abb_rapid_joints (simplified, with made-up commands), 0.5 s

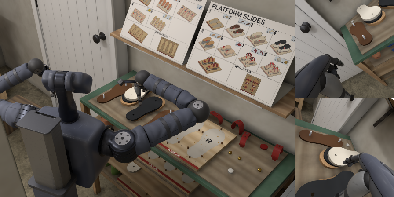R joints 104 45 -90 118 72 -66 49, 514 -86 911, 8 2 -100, 87 49 8, 88, tips 15 -3 125, 24 99 126, 6 101 126, -10 40 66, -21 39 59. L joints 34 84 -9 134 83 -79 29, 412 314 914, 3 4 -100, -96 28 -2, 66, tips 15 8 124, 15 -102 125, 6 -44 75, -10 -40 66, -21 -39 60. Torso joints 510. Base. Camera -837 -717 1991, 74 32 -59, 39 -92 -1
T_ROB_R: MoveAbsJ [103.9,45.3,-89.8,118.1,72.3,-65.7,49.3], v10, fine, tool0;
T_ROB_R: g_MoveTo 87.8;
T_ROB_R: Set_thumb [15.3,-3.2,125.3];
T_ROB_R: Set_index [23.8,98.5,125.9];
T_ROB_R: Set_middle [6.0,100.7,125.8];
T_ROB_R: Set_ring [-9.9,40.2,65.8];
T_ROB_R: Set_little [-21.2,39.1,59.0];
T_ROB_L: MoveAbsJ [33.9,84.4,-9.1,133.8,83.1,-79.2,29.2], v10, fine, tool0;
T_ROB_L: g_MoveTo 66.4;
T_ROB_L: Set_thumb [15.2,8.4,124.0];
T_ROB_L: Set_index [15.2,-102.1,124.8];
T_ROB_L: Set_middle [5.9,-43.8,74.7];
T_ROB_L: Set_ring [-10.1,-40.0,66.3];
T_ROB_L: Set_little [-21.0,-39.0,59.7];
Set_torso [510.2];
Set_base [0.0,0.0,0.0];

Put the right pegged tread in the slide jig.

T_ROB_R: MoveAbsJ [98.3,25.8,-89.4,93.8,82.1,-55.9,21.3], v300, fine, tool0;
T_ROB_R: g_MoveTo 90.5;
T_ROB_R: Set_thumb [15.3,-5.8,124.1];
T_ROB_R: Set_index [23.8,99.5,124.9];
T_ROB_R: Set_middle [6.0,99.6,125.3];
T_ROB_R: Set_ring [-9.9,40.2,66.8];
T_ROB_R: Set_little [-21.0,39.1,60.4];
T_ROB_L: MoveAbsJ [13.9,96.4,-29.0,134.2,52.4,-38.6,33.9], v300, fine, tool0;
T_ROB_L: Set_thumb [15.1,8.3,124.0];
T_ROB_L: Set_index [15.1,-102.4,124.7];
T_ROB_L: Set_middle [6.4,-43.5,75.3];
T_ROB_L: Set_ring [-10.2,-40.7,66.0];
T_ROB_L: Set_little [-20.7,-39.0,59.7];
Set_torso [511.5];
